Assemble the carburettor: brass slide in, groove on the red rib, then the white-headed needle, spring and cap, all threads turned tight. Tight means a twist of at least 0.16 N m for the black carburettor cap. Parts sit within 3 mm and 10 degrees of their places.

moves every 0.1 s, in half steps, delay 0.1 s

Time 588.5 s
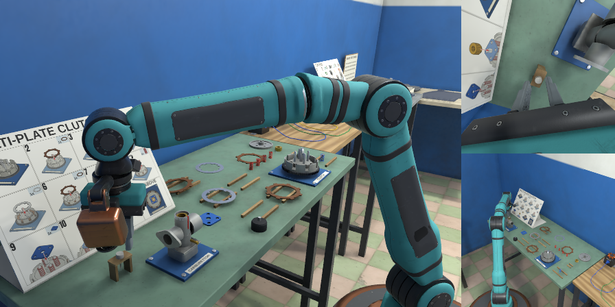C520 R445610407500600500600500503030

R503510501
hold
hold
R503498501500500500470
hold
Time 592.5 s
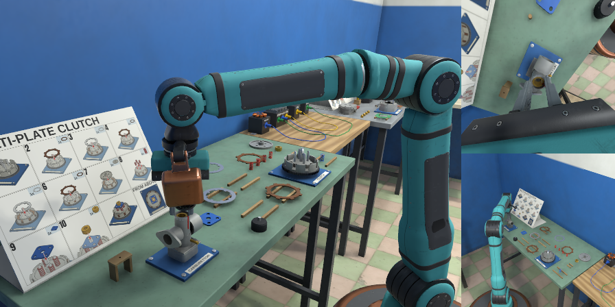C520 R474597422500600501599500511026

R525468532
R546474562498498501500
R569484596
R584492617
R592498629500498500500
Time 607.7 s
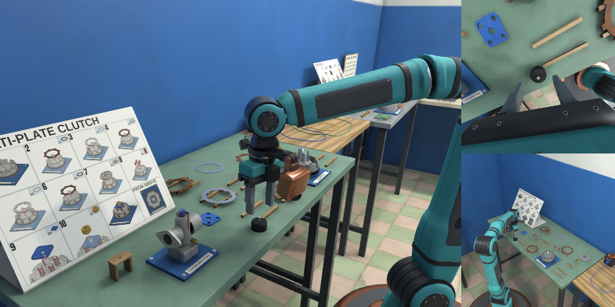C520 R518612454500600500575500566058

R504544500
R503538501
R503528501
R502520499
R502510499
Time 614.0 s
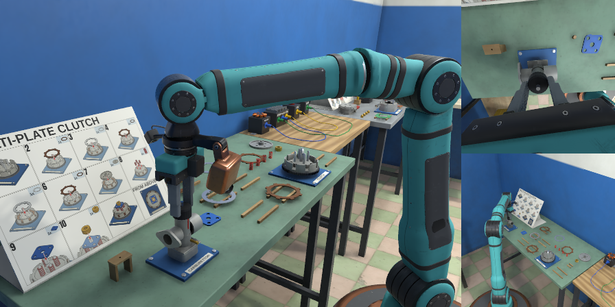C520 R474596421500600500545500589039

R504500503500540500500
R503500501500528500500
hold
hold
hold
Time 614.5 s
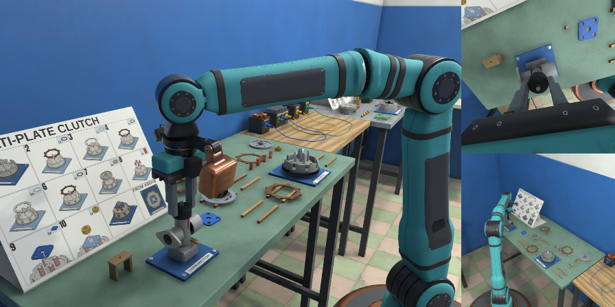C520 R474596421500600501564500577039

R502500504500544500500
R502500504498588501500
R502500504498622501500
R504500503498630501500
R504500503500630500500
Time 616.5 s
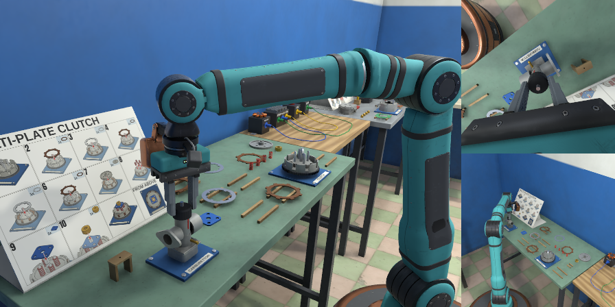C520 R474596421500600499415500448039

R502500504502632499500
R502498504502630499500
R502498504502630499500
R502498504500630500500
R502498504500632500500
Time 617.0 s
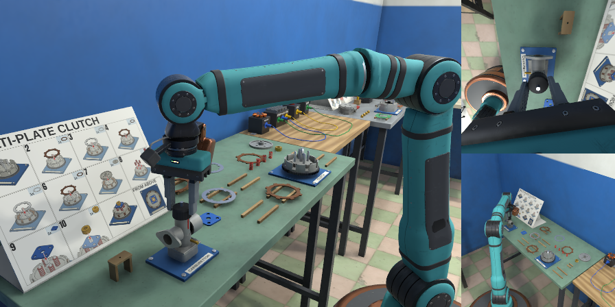C520 R474596421500600500409500542039

R504498503500624500500
R504498503500588500500
hold
hold
hold
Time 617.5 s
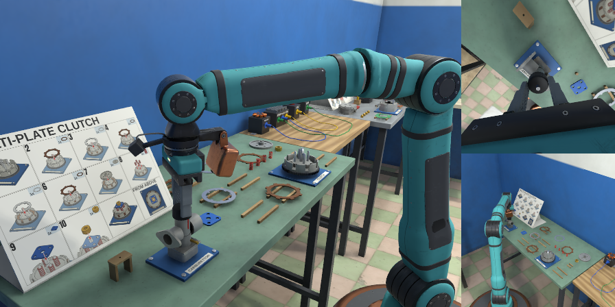C520 R474596421499600500457500590039

hold
R502500504499500498510
R502500504500492500500
R501498502500454500500
R503496501500410500500
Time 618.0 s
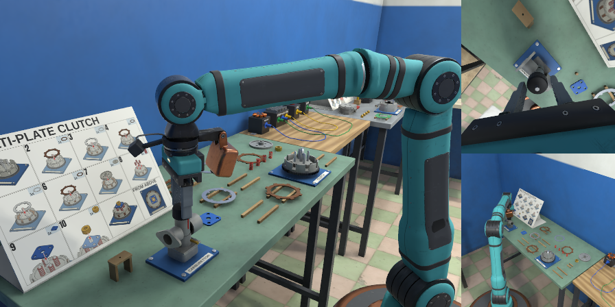C520 R474596422500600500455500589049

R503496501500376500500
R503498501500364500500
R503498501500362500500
R503496501500362500500
R501496502500362500500
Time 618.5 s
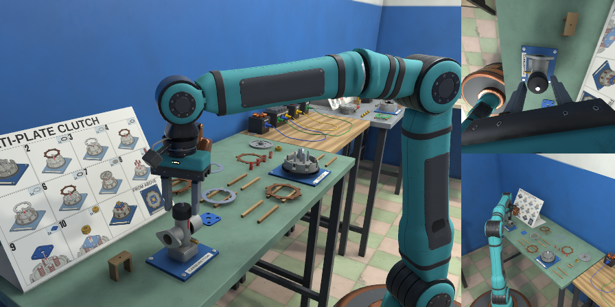C520 R474596421500600500401500517049

R501496502501362502500
R503498501501362502500
R503498501498364501500
R503498501500364500500
R504496503500364500500
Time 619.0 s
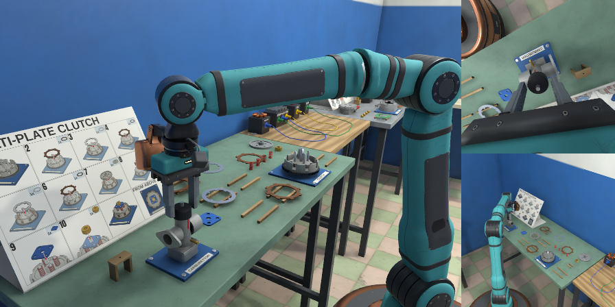C520 R474596421500600500436500423049

R503496501500362500500
R504496503498362501500
R501498502498362501500
R503498501498362501500
R503496501500362500500
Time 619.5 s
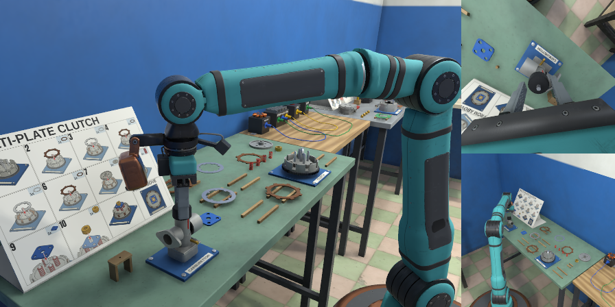C520 R474596421500600500535500406049

R503496501500364500500
R501496502500364500500
R503498501500364500500
R503498501500362500500
R504498503500370500500
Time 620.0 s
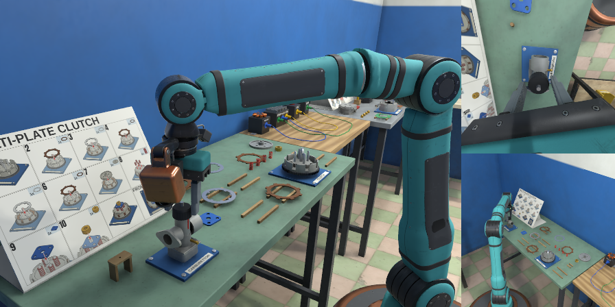C520 R474596421500600500598500482049

R504496503500408500500
hold
hold
R501498502500500500460
R501498502500500500460
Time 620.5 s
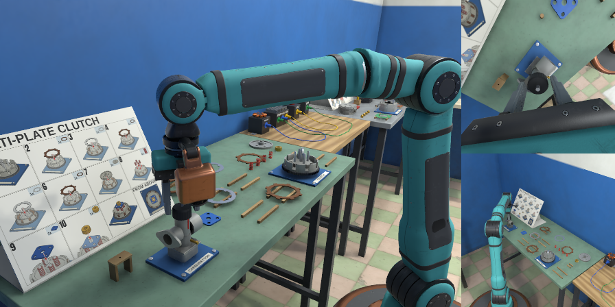C520 R474596421500600500594500533049

R501498502500500500460
R503498501500500500490
R503498501500508500490
R503498501500546500490
R503498501500592500500
R503498501500626500500
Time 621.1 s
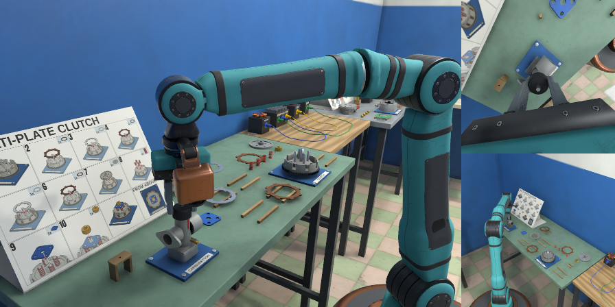C520 R474596421500600500596500527038

R503498501500636500500
R501498502500636500500
R501498502500636500500
R501496502500638500500
R501496502500638500500
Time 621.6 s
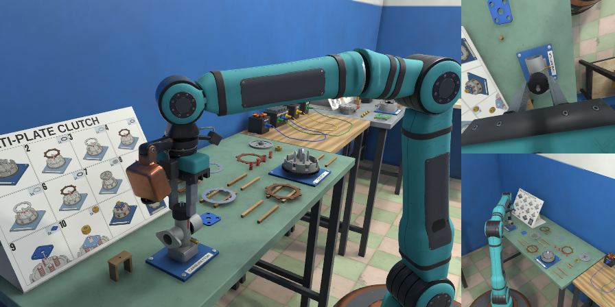C520 R475596421500600500575500434038

R501496502500638500500
R501496502501638502500
R501496502501638502500
R499496503501638502500
R499496503501638502500
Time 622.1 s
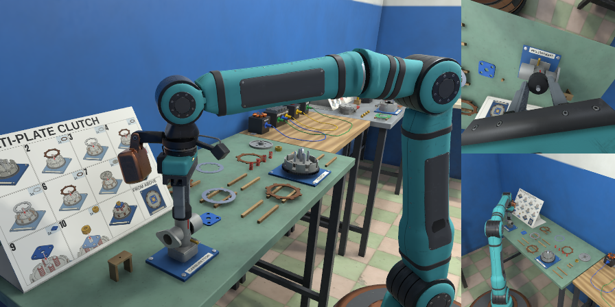C520 R475596421501600500480500402038

R499496503501638502500
R500496504501638502500
R500496504501636502500
R500496504501636502500
R500496504503638501500
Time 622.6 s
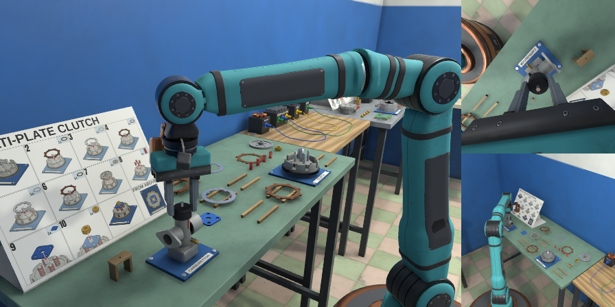C520 R475596421500600499405500468038

R502496504502638499500
R502496504502638499500
R502496504500638500500
R503496505500630500500
R503496505500590500500
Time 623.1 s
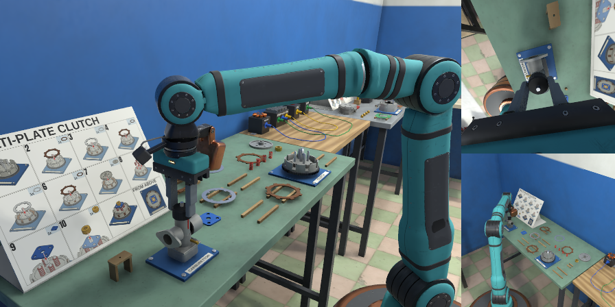C520 R474596421500600500425500566038

R503496505500546500500
hold
hold
hold
R504496503502498499511
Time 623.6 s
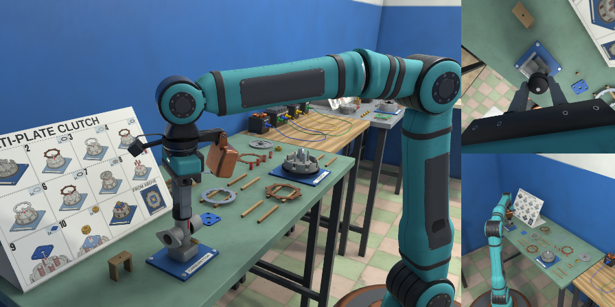C520 R474596421500600499457500590038

hold
hold
hold
R501498502498492501500
R501498502498454501500
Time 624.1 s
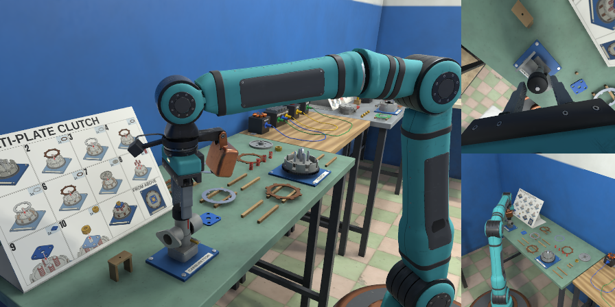C520 R474596421500600500457500590049

R503498501500410500500
R503496501500376500500
R503496501501364502500
R504496503500362500500
R504498503501362502500
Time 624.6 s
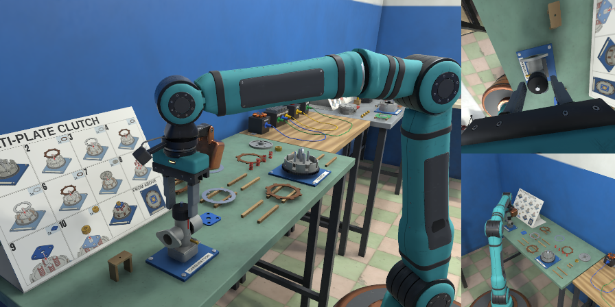C520 R474596421500600500412500547049

R503498501500362500500
R503498501500362500500
R503496501500362500500
R503496501500364500500
R503496501498364501500
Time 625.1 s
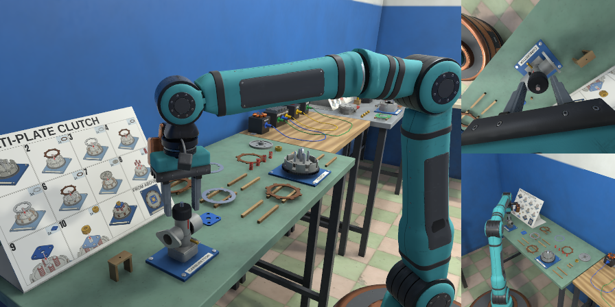C520 R474596421500600500416501446049

R503498501498364501500
R501498502498362501500
R501496502500362500500
R501496502500362500500
R504496503500362500500
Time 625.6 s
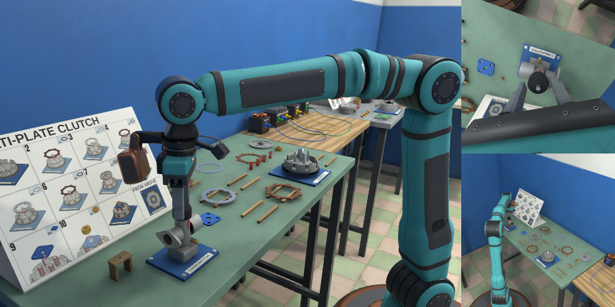C520 R474596421500600500504500400049

R504498503498362501500
R504498503498364501500
R503498501500364500500
R503496501500364500500
R503496501500362500500
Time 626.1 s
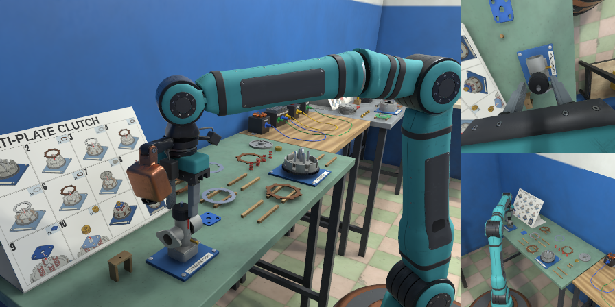C520 R474596422500600500588500453049

R501496502500370500500
R503498501500408500500
R503498501
R503498501
R503496501500500500460
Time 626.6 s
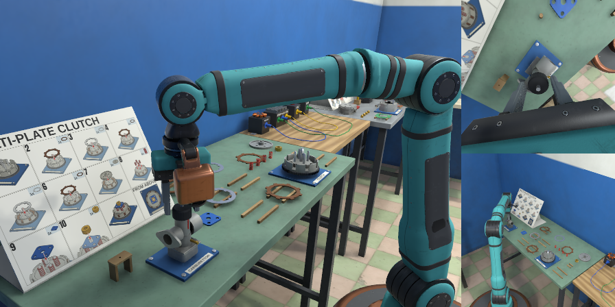C520 R474596421500600500595500533049

R501496502500500500460
R503496501500500500461
hold
R503496501500508500500
R503496501500546500500
